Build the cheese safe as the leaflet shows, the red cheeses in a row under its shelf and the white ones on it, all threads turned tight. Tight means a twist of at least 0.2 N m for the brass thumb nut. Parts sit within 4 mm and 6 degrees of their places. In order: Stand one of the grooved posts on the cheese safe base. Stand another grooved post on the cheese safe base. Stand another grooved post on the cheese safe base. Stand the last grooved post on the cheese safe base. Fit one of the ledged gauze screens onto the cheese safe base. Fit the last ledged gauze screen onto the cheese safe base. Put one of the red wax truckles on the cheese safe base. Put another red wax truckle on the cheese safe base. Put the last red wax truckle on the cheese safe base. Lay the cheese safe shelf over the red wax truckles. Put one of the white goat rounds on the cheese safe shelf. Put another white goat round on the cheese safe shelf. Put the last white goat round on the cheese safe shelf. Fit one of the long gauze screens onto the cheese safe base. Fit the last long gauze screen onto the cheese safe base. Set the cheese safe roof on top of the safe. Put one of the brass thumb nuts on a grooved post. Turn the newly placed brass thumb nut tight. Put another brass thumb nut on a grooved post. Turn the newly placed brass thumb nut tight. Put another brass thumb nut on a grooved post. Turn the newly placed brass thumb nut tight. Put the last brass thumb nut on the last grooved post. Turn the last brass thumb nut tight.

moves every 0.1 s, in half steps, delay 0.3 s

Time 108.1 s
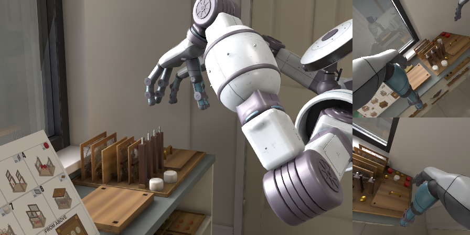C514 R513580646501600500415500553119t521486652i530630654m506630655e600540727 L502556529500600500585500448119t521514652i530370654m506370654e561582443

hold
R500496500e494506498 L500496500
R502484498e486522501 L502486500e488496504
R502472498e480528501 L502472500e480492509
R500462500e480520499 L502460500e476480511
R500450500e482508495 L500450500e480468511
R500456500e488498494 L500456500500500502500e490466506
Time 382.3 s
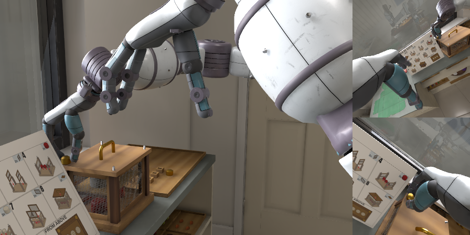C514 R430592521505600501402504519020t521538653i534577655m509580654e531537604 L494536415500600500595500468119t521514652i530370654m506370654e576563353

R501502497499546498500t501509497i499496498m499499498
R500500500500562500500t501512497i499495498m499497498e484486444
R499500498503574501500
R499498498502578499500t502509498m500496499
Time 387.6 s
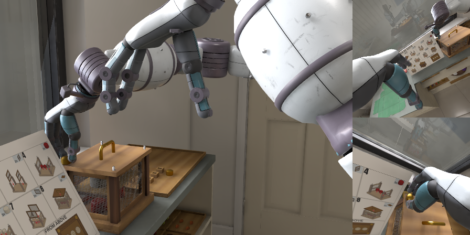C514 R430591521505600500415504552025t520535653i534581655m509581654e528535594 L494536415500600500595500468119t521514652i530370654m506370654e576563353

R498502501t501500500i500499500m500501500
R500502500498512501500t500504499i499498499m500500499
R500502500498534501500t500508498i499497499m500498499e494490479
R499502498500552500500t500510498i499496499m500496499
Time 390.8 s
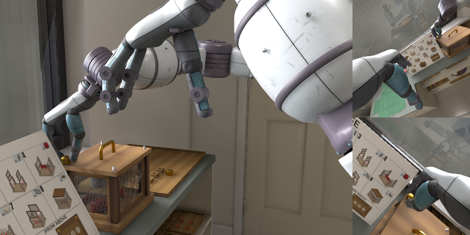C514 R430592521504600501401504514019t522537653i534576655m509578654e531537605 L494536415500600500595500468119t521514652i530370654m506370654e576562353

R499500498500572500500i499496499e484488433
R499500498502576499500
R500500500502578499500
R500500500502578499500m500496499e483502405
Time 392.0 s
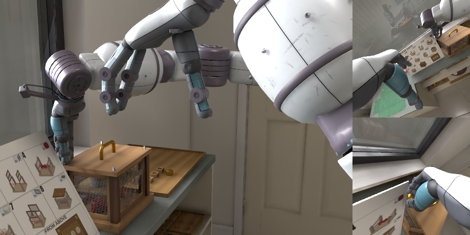C514 R430592521503600496478504597019t520538653i534576655m509579654e525538567 L494536415500600500595500468119t521514652i530370654m506370654e576562353

R501496502499428498500t500498500i500502500m500503500
R501498502497424499500t500498500m500502500e514490594
R501500502498422501500m500501500
R501500502498422501500i500503500m500499500
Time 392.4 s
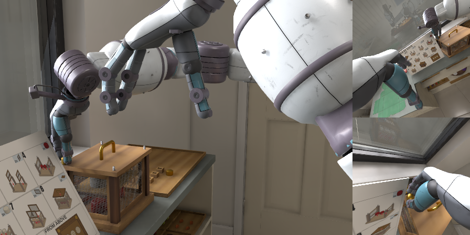C514 R430591521503600499447503585022t520537653i534578655m509580654e526535581 L494536415500600500595500468119t521514652i530370654m506370654e576563353

R500502500497424499500t501502500i500497499e518508577
R498502501496434500500t501505500i500494499m500495500
R498504501496448502500i500494500
R501504502498470501500t501499500i500496500m500495500
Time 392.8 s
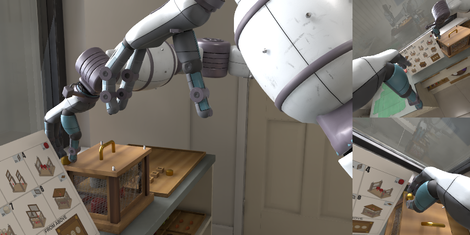C514 R430591521505600501410504543025t520536653i534580655m509582654e529535598 L494536415500600500595500468119t521514652i530370654m506370654e576563353

R500502500498492501500t501500500i499500500m499500500
R500504500497518499500t500504499i499498499m500499499
R500502500499540498500t500509498i499497499m500498499e492492471
R499500498500558500500t500511498i499496499m500496499
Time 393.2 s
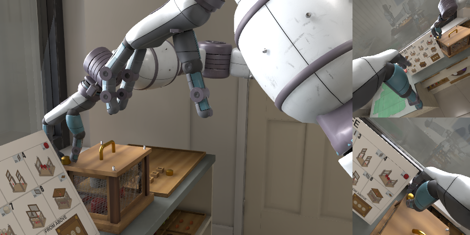C514 R430592521504600501401504513019t521537653i534576655m509577655e531537605 L494536415500600500595500468119t521514652i530370654m506370654e576562353

R499500498501572502500t501509498i499496499e484484433
R500500500502576499500
R500500500502576499500t503508498m500496498
R500502500502578499500
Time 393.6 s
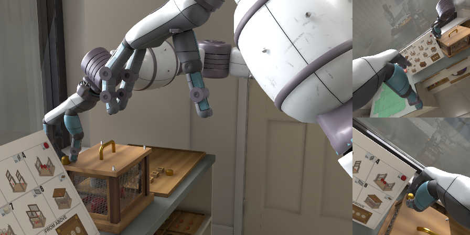C514 R430592521504600498411505545017t520539653i534576655m509578654e528535596 L494536415500600500595500468119t521514652i530370654m506370654e576562353

R500500500504576498500e487504399
R499500498504566498500
R501500497502550499500
R500500500502528499500
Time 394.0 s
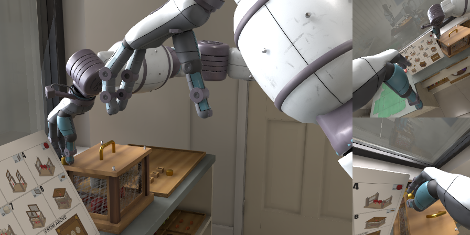C514 R430592521503600496449505586017t520539653i534576655m509578654e525536577 L494536415500600500595500468119t521514652i530370654m506370654e576562353

R501500502502510499500
hold
hold
Rt503506499m499496499
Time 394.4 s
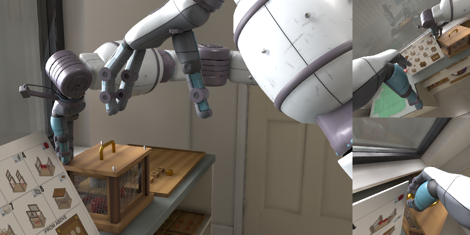C514 R430592521503600496477504597017t519539653i534576655m509578654e525537568 L494536415500600500595500468119t521514652i530370654m506370654e576562353

Rt501502500i500499500m500499500
Rt500499500i500501500m500501500
hold
Rt500499500i500501500m500501500
Rt500499500i500501500m500501500
Rt500497500i500503500m500503500
Ri500503500
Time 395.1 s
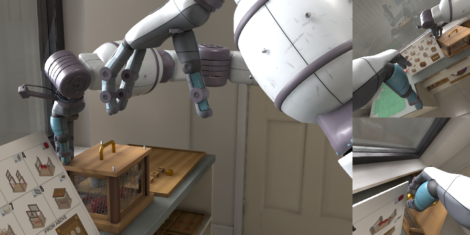C514 R430592521503600497478504597020t519537653i534577655m509579654e525537567 L494536415500600500595500468119t521514652i530370654m506370654e576562353

Rm500501500
Rt501499500i500502500
Rt502499500i500502500m500501500
R500498500t502498500i500503500m500502500
R500496500500496500500
R500496500500478500500
R500498500500458500500e504486557
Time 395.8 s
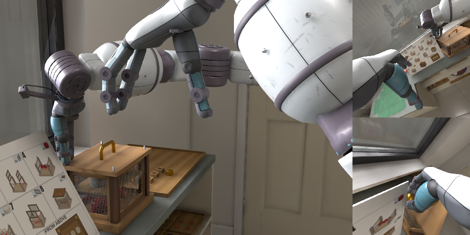C514 R430592521503600497478504597027t520534653i534581655m509582654e525537567 L494536415500600500595500468119t521514652i530370654m506370654e576562353

R501498502500434500500
R502498504498416501500
R502498504498408501500e517494612
R502500504498408501500
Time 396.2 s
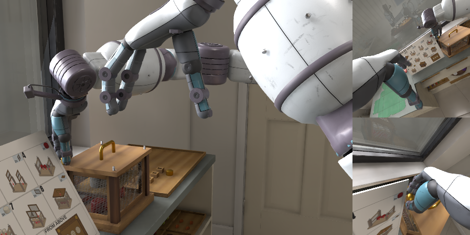C514 R430592521503600498457503590030t521532653i534583655m509583654e525535578 L494536415500600500595500468119t521514652i530370654m506370654e576563353

R500504500497422499500e521506584
R500510500497442499500t500502500i500497500m500499500
R499506498498468501500t500506500i500494500m500495500
R500504500
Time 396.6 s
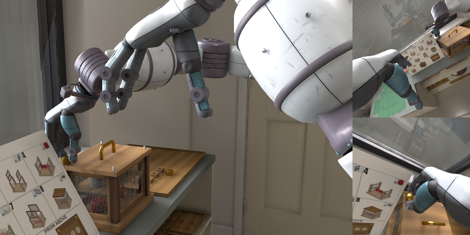C514 R430591521504600500414503552031t521532653i534583655m509583654e528535594 L494536415500600500595500468119t521514652i530370654m506370654e576563353

Rt500505500i500494500m500495500
Rt500499500i500494500m500495500
Ri499498500m500495500
Rt500501500i499497499m499500500
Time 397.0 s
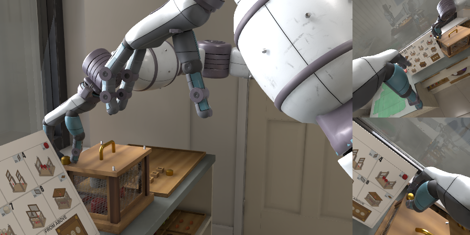C514 R430592521504600501404504526022t521536653i534579655m509580654e530536602 L494536415500600500595500468119t521514652i530370654m506370654e576562353

Rt501510498i499495498m499498499
Rt502517495i499492497m499496497
Rt502520494i498490497m500493497
R500500500500502500500m500493497
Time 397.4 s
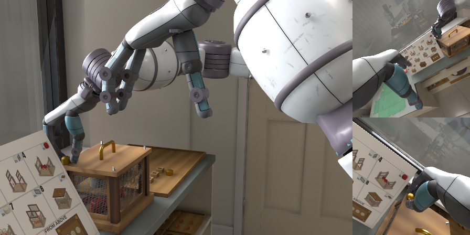C514 R430593521504600500404504527019t521537653i534576655m509577655e530537602 L494536415500600500595500468119t521514652i530370654m506370654e576562353

R498498501500512500500i498489497
R500498500500526500500t501515496i499490497m500494498
R500500500500542500500t502512497i499492498m500496499e492490464
R500500500500552500500
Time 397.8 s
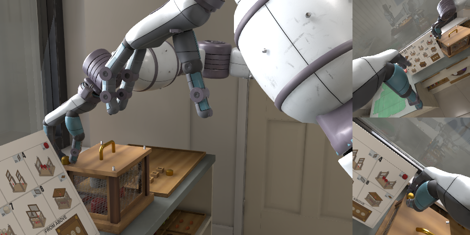C514 R430593521504600500405504530016t521539653i534576655m509576654e530537601 L494536415500600500595500468119t521514652i530370654m506370654e576562353

R500498500500556500500t504513497m500495498
R500500500502556499500t506515496i498492497m500493497
R500500500502558499500t507517495i498491497m499492497e487498430
R500500500502558499500t508518495
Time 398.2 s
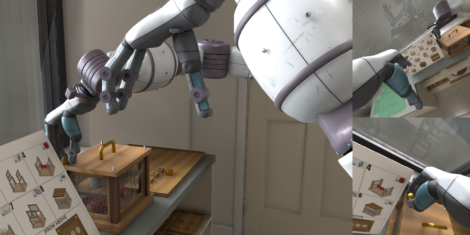C514 R430593521503600498421504561016t518539653i535574655m509576654e527536592 L494536415500600500595500468119t521514652i530370654m506370654e576562353

R500498500502556499500
R500498500502556499500t509518495m500492497
R502500499502548499500e496502432
R502500499502534499500
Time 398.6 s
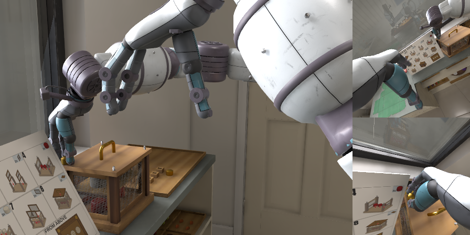C514 R430593521503600497449504586015t517540652i535574655m508576654e526536582 L494536415500600500595500468119t521514652i530370654m506370654e576562353

R502498499502518499500t511517495i497492497
hold
R500500500500502500500
hold
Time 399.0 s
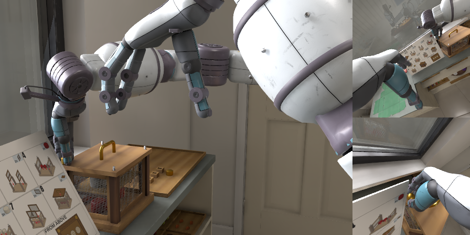C514 R430593521502600497477504597014t516540652i535573655m509577655e525537568 L494536415500600500595500468119t521514652i530370654m506370654e576562353

Rt509513497i498493498m500493497
Rt503504499i499498499m500498499
Rt500499500i500501500m500501500
hold
Ri500501500m500501500
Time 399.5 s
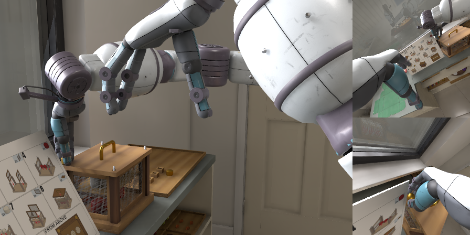C514 R430593521502600497477503597015t516540652i535574655m509577655e525537567 L494536415500600500595500468119t521514652i530370654m506370654e576562353

Rt501500500
Rt501498500i500503500m500503500
Rt501495500i500504500m500505500
Ri499504500m500504500
Rt501498500i499503500m500501500
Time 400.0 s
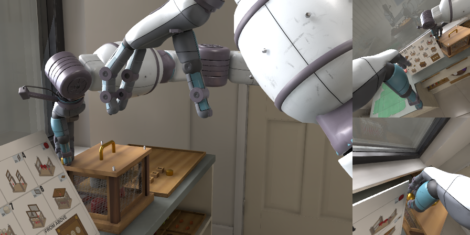C514 R430593521502600497478504597020t516537653i535577655m509579655e525537567 L494536415500600500595500468119t521514652i530370654m506370654e576562353

Rt503500501i499503500
R500496500t503499501i499503500m500501500
R500494500500498500500t503499501m500501500
R500494500500480500500t502499500
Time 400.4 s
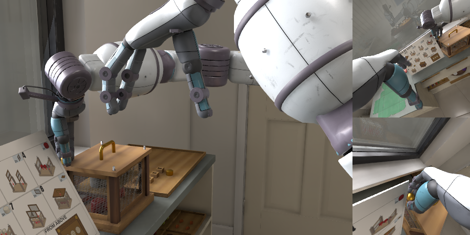C514 R430593521502600497478504597027t518534653i534581655m509582655e525537567 L494536415500600500595500468119t521514652i530370654m506370654e576562353

R501496502500460500500
R502496504500438500500
R502498504500424500500e511486597
R501498502498418501500
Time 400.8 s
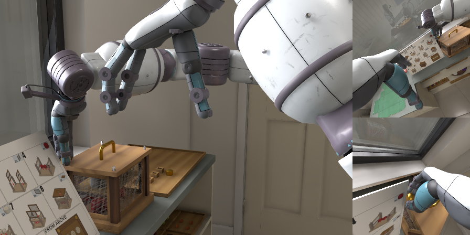C514 R430592521503600498464503593030t521533653i534583655m509583655e525536573 L494536415500600500595500468119t521514652i530370654m506370654e576562353

R500500500497418499500e520496596
R500504500497430499500
R500508500498448501500t501502500i500497500m500498500
R500506500498472501500t501505500i500494500m500494500
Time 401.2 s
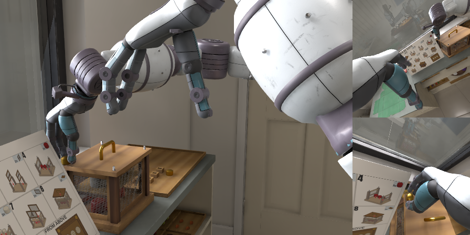C514 R430591521504600499423504564030t521533653i534583655m509583655e527535588 L494536415500600500595500468119t521514652i530370654m506370654e576563353

hold
Rt500505500i500494500m500494500
Rt500504500i500494500m500494500
Rt500500499i500498500m500499500
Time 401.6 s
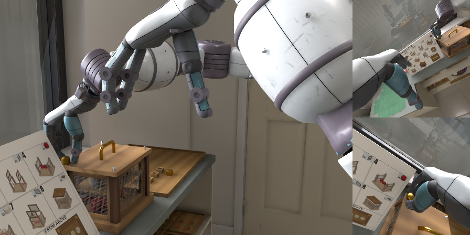C514 R430592521504600500407504537022t522536653i534579655m509579655e529536599 L494536415500600500595500468119t521514652i530370654m506370654e576562353

R500502500t501508498i499495498m500496498
Rt502517495i498492497m499493496
Rt502524493i498489496m499489495
R500500500500510500500i498489496
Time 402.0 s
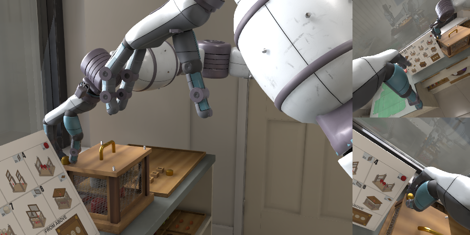C514 R430592521504600500407504537019t521537653i534577656m509576655e529536599 L494536415500600500595500468119t521514652i530370654m506370654e576562353

R500500500500524500500i498488496
R500500500500538500500t503522493m500489496e492492464
R500500500500548500500
R500500500500552500500
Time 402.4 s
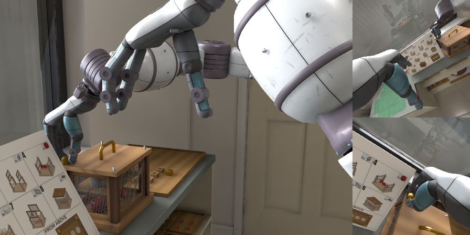C514 R430593521504600499410504544016t520539653i534575655m509575654e529536597 L494536415500600500595500468119t521514652i530370654m506370654e576562353

R500500500502552499500t507523493m499488495
R502500499502552499500e489498435
R502500499502552499500t511523493
R500500500502552499500
